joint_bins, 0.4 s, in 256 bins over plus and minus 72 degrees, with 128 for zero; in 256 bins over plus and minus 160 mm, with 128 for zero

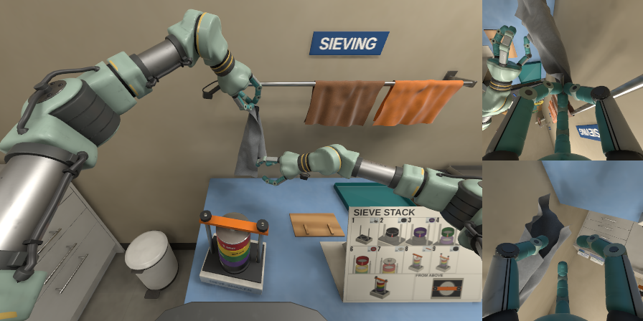R joints 82 45 -90 96 -96 31 72, 633 -90 1049, 48 70 -53, -83 56 0, 52, tips 0 -34 147, 29 17 147, -29 17 147. L joints 108 13 -79 62 -108 82 67, 679 -35 1285, 46 -49 -74, 77 63 7, 3, tips 0 10 144, 8 -4 144, -8 -5 144. Torso joints 416. Base. Head 0 36. Camera 115 -1 1466, 81 0 -59, 0 -100 0

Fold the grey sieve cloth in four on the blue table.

126 123 128 123 127 127 128 92 128 128 128 128 128 128 128 128 128 128 128 128 128 128 128 128 0 128 128 128 128 128 128 128 128 128 128 128 128 128 128 128
